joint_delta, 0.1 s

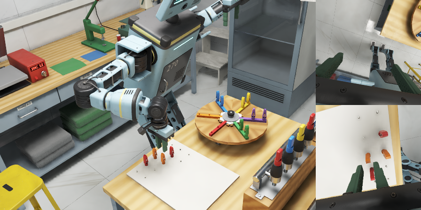R joints 102 92 -88 118 -92 84 -57, 349 -476 95, 0 0 -100, -99 11 0, 24. L joints 144 58 -71 124 135 -115 80, 276 256 400, 0 0 -100, 0 -100 0, 110. Torso joints 458. Base. Camera 1044 -1263 1023, -55 62 -56, 78 61 -8

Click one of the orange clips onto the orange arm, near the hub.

R489499493498491485498500 L500500500500500500500500 B500500500
